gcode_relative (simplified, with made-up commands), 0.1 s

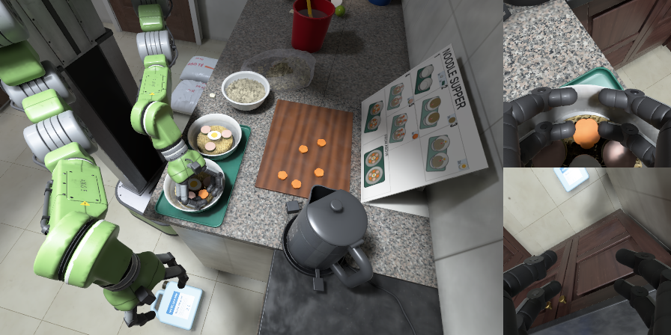R 534 -424 914, 16 -5 -99, 28 96 0, 59, tips 18 -38 147, 18 37 147, -18 37 147, -18 -37 147. L 488 -184 852, 59 -20 -78, -32 -95 0, 18, tips 18 17 131, 18 -17 131, -18 -19 131, -18 19 131. Base. Camera 714 -385 1488, -23 46 -86, 89 45 1

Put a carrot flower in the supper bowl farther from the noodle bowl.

T1 G91 G1 X0.0 Y0.0 Z0.0 A0.0 B0.0 C0.0 S59.7
T2 G91 G1 X-0.2 Y0.2 Z1.0 A0.0 B0.0 C0.0 S35.4
T2 M100 (thumb) 0.0 3.7 0.0
T2 M100 (index) 0.0 -3.8 0.0
T2 M100 (middle) 0.0 -5.0 0.3
T2 M100 (ring) 0.0 4.9 0.3
